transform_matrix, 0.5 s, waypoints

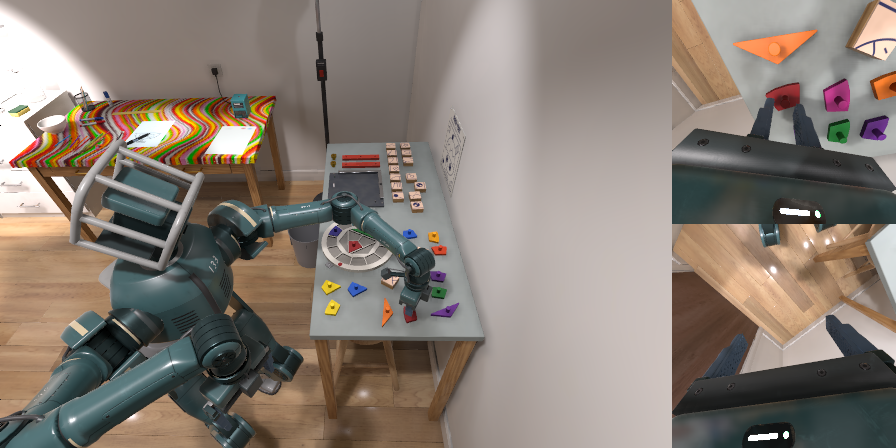R 398 -124 282, 0 0 -100, 0 100 0, 110. L 551 354 49, 1 0 -100, -1 100 0, 28. Base. Camera 697 -232 967, -40 59 -70, 85 53 -4
right matrix: -1.000 0.000 0.000 0.398 0.000 1.000 0.000 -0.124 0.000 0.000 -1.000 0.282; gripper: 0.110
left matrix: -1.000 -0.015 0.007 0.551 -0.015 1.000 -0.003 0.354 -0.007 -0.003 -1.000 0.049; gripper: 0.028
base: 0.000 0.000 0.000

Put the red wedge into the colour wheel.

right matrix: -1.000 0.000 0.000 0.398 0.000 1.000 0.000 -0.123 0.000 0.000 -1.000 0.282
left matrix: -1.000 -0.008 0.005 0.550 -0.008 1.000 -0.002 0.355 -0.005 -0.002 -1.000 0.024; gripper: 0.022
